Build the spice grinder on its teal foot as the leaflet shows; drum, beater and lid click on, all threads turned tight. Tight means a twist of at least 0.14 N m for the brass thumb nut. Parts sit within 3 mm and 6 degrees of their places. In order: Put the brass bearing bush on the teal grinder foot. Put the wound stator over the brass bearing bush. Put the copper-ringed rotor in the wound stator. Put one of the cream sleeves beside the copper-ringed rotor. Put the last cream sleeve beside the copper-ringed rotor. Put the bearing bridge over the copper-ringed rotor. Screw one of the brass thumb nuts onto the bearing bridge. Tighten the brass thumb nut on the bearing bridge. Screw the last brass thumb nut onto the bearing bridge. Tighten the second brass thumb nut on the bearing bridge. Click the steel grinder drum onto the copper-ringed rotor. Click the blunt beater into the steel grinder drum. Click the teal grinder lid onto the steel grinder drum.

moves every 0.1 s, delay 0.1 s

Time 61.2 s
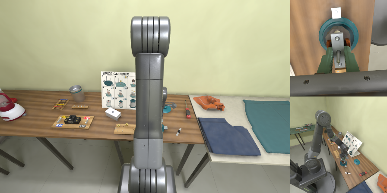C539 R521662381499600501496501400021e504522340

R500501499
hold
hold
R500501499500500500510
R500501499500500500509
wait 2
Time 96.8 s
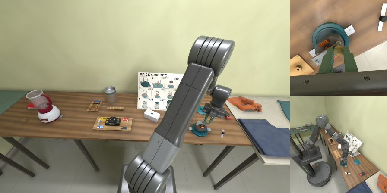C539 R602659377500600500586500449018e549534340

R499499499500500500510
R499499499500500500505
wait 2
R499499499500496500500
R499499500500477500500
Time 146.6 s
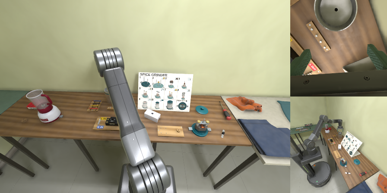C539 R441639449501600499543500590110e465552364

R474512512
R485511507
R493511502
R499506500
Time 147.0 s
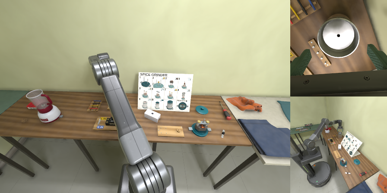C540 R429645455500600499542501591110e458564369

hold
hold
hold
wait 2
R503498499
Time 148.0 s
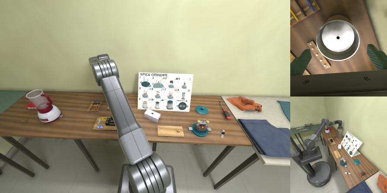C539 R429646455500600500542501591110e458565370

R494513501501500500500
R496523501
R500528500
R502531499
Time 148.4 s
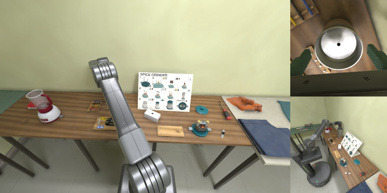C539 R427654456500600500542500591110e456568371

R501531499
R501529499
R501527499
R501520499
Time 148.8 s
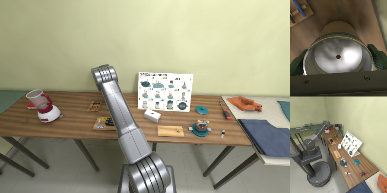C540 R427668456500600500542500591110e455574373

R501513499
R501506499
hold
hold
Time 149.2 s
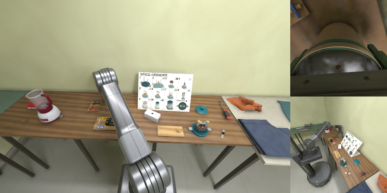C540 R427673456500600500542500591110e454578374

R501498499500500500477
hold
hold
hold
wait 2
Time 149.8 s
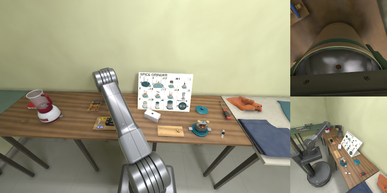C539 R427673456500600500542500591096e454578374

hold
R500497499
R500493499
R501484499
R501475499
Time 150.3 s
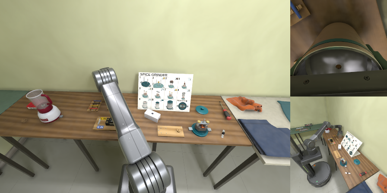C540 R427672456500600500542500591096e454577374

R501465499
R501458499
R501455499
R501457498
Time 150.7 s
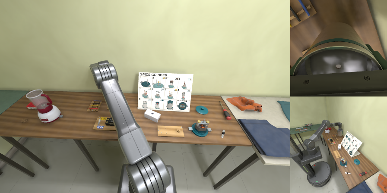C540 R427656456500600500542500591096e456571372

R501463499
R501470499
R501479499
R501485499
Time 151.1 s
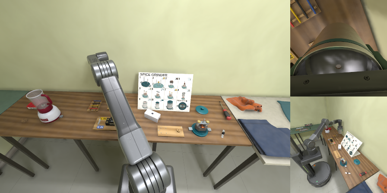C540 R427642456500600500542500591096e457565369

R501491499
hold
hold
hold
R510497494
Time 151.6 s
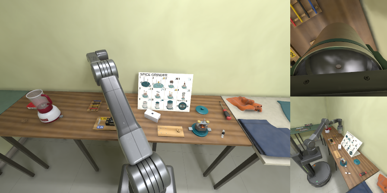C540 R427639456500600500542500591096e457564369

R520495489
R533491484
R541490480
R546489478500502500500
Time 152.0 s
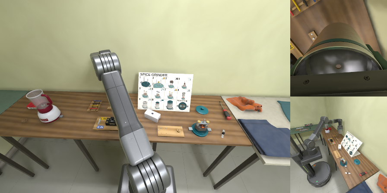C540 R437637451500600500542500591096e462556366

R547489477499503500500
R548489477499503500500
R549489477500504500500
R549489477500504499500
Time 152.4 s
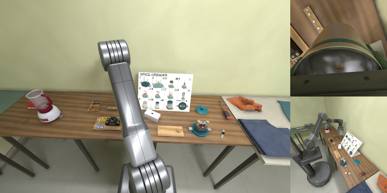C539 R458633441499600500546500589096e473541358

R548489476500503499500
R548490476500503500500
R549491477500504500500
R549493477499504500500
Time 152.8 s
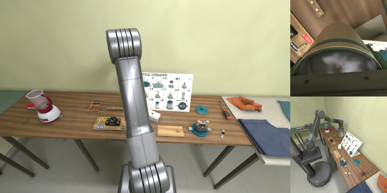C539 R479629432499600500550500586096e484530350

R548496477500503500500
R548499476500503499500
R549501476500504499500
R549502477500504500500
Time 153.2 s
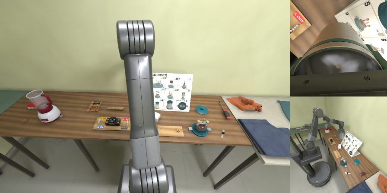C539 R500629422500600500555500584096e494524342

R548502477500503500500
R548502476500503499500
R548502476500504499500
R548503477499504500500
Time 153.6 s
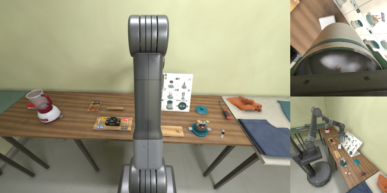C539 R521630412500600500559500581096e503520337

R548503477499503500500
R548503476500503500500
R548502476500504499500
R548502477500504499500
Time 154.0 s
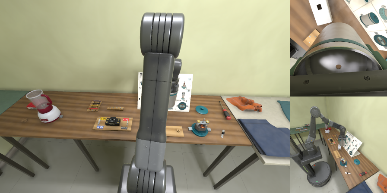C539 R542632402499600500563501577096e511519334

R547503477500503499500
R547503477500503500500
R548502476500504500500
R548502476500504499500
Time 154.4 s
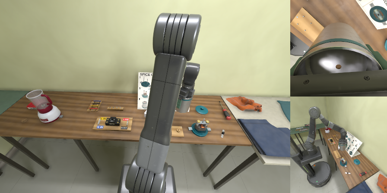C539 R563634393499600500568501574096e520519332

R547503477500503499500
R546503478500503499500
R544502478500504499500
R538502481500503500500
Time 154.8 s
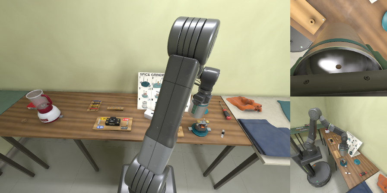C539 R584635383500600500571500570096e530521331

R530503484500502500500
R518506490
R508508495500501499500
R502505498
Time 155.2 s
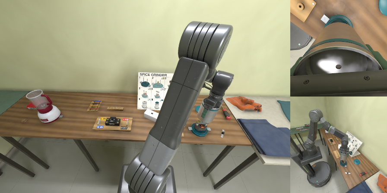C539 R595638378499600500573500568096e537524331

hold
R499499499
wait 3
R498499499
R497499500
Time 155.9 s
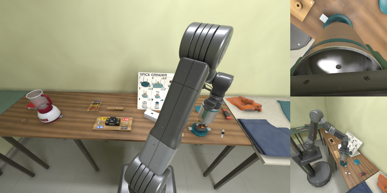C539 R596639377500600500574500568096e538524331

hold
hold
hold
R498508499
R498519499
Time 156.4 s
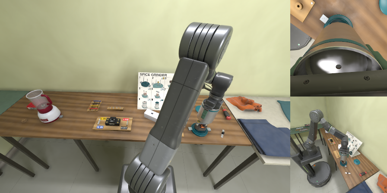C539 R596639378500600500574500568096e538524331

R499528499
R499532499
R499533499
R499530499
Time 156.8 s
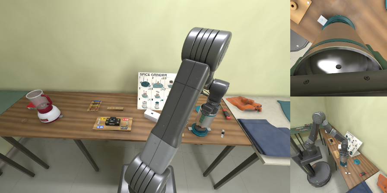C539 R595651377500600500574500568096e542529336

R499524499
R499518499
R498514499
R499512499
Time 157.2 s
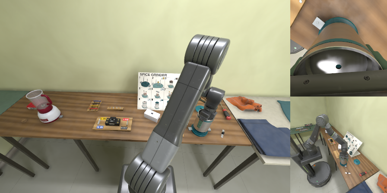C539 R595663377500600500574500568096e546534342

R499511499
R499510499
R499509499
R499508499
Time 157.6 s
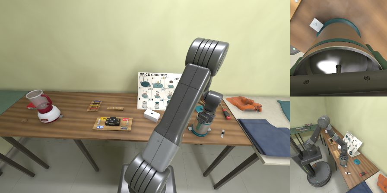C539 R595668377500600500574500568096e548537344

R499508499
R499511499
R499514499
R499516499
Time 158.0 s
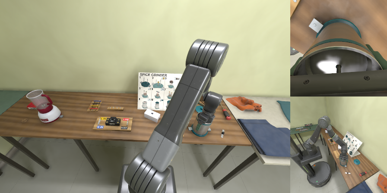C539 R596669378500600500574500568096e550538346

R499517499
R499515499
R499510499
R499505499
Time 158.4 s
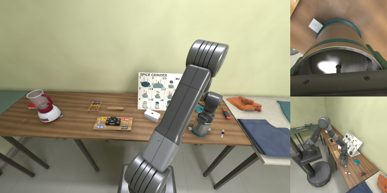C539 R596670378500600500574500568096e550538346

R499501499
R499497499
R499496499
hold
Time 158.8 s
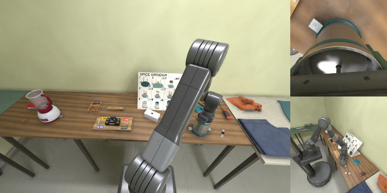C539 R595669377500600500574500568096e549537345

hold
R499496499500500500514
hold
hold
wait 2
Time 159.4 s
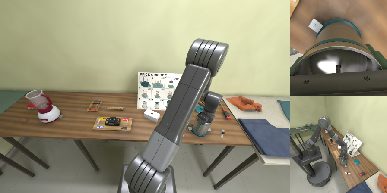C539 R595669377500600500574500568110e549537344

R499501499
R499497499
R499490499
R499481499
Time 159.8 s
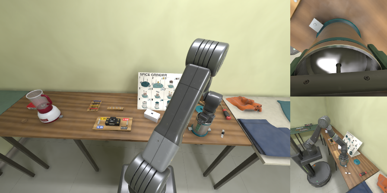C539 R595668377500600500574500568110e548537344

R499473499
R499466499
R499460499
R506462498500499500460
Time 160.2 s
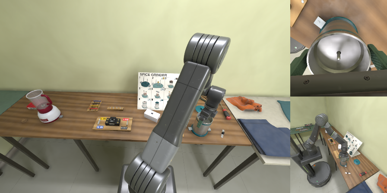C539 R595657377500600500574500568110e544531339

R520471495500496500460
R534485493500494500460
R545496491500492500500
R547509491500492500500
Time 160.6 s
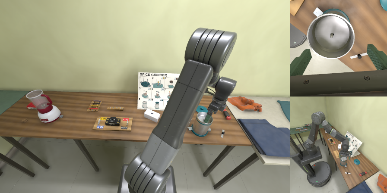C539 R604645376500600500570500571110e545528334

R543522491500493499460
R536532492500494499460
R532537493500494499460
R527536494500495499460
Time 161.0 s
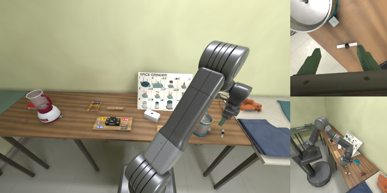C539 R623654372499600500562500579070e559538337

R522531495500496500473
R515524496
R507518498500499499500
R501510499
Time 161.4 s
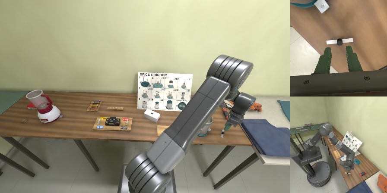C539 R633668371499600500557501582028e569549340

R499503499
hold
hold
R499507500
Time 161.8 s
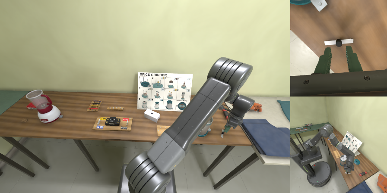C539 R633671370500600500557500582028e570551341

R499515500
R499519500
R499519499501500500500
R499516499
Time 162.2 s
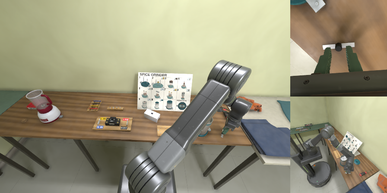C539 R633677371500600500557500582028e572554342

R499511499500500500480
R499505499
hold
hold
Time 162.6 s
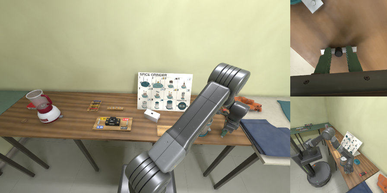C539 R633682371500600500556500583028e573557343

hold
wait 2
R499496500
R499492500
R499483499
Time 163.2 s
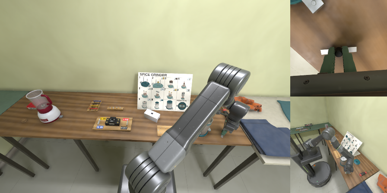C539 R633682371500600500557500582014e573557343

R498474499500501500500
R493462500500505500500
R487454502500509500500
R482450503500512500500
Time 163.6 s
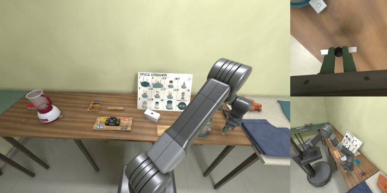C539 R632671371500600500559500581014e569550341

R479451503500515500500
R475456503500518500500
R470462505500521501500
R464476506500526501500
